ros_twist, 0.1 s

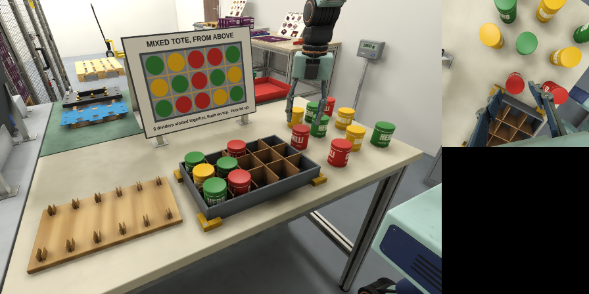R 493 -54 113, 0 0 -100, -70 -71 -1, 68. Base. Camera -17 454 436, 77 -35 -53, -43 -90 -4

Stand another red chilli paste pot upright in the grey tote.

twist: {linear: {x: 0.008, y: -0.006, z: -0.122}, angular: {x: 0.00, y: 0.00, z: 0.00}}
gripper: {position: 0.068}
cmd_vel: {linear: {x: 0.000, y: 0.000}, angular: {z: 0.00}}
